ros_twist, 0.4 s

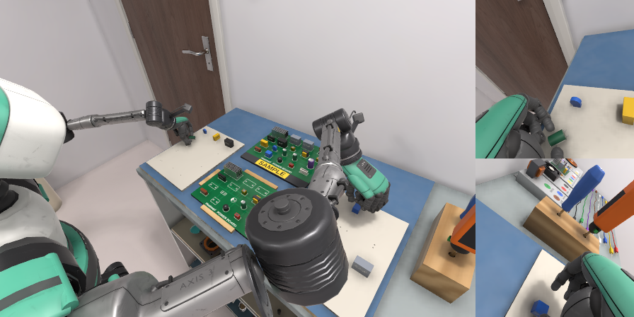R 667 -353 60, 0 0 -100, -1 -100 0, 21, tips 15 21 124, 15 71 125, 7 44 74, -10 40 66, -21 39 59. L 605 275 18, 17 -17 -97, -73 -69 0, 12, tips 17 -28 106, 18 -66 108, 6 -43 74, -10 -40 66, -21 -39 60. Base. Camera 216 -425 551, 51 57 -64, 69 -72 -10

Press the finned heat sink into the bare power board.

right_twist: {linear: {x: 0.000, y: 0.000, z: 0.000}, angular: {x: 0.00, y: 0.00, z: 0.00}}
right_gripper: {position: 0.021}
right_thumb: {thumb_x: 0.000, thumb_y: 0.000, thumb_z: 0.000}
right_index: {index_x: 0.000, index_y: 0.000, index_z: 0.000}
right_middle: {middle_x: 0.000, middle_y: 0.000, middle_z: 0.000}
right_ring: {ring_x: 0.000, ring_y: 0.000, ring_z: 0.000}
right_little: {little_x: 0.000, little_y: 0.000, little_z: 0.000}
left_twist: {linear: {x: 0.001, y: -0.003, z: 0.001}, angular: {x: -0.02, y: 0.00, z: 0.00}}
left_gripper: {position: 0.006}
left_thumb: {thumb_x: 0.001, thumb_y: -0.010, thumb_z: 0.003}
left_index: {index_x: 0.001, index_y: 0.014, index_z: 0.000}
left_middle: {middle_x: 0.000, middle_y: 0.000, middle_z: 0.000}
left_ring: {ring_x: 0.000, ring_y: 0.000, ring_z: 0.000}
left_little: {little_x: 0.000, little_y: 0.000, little_z: 0.000}
cmd_vel: {linear: {x: 0.000, y: 0.000}, angular: {z: 0.000}}
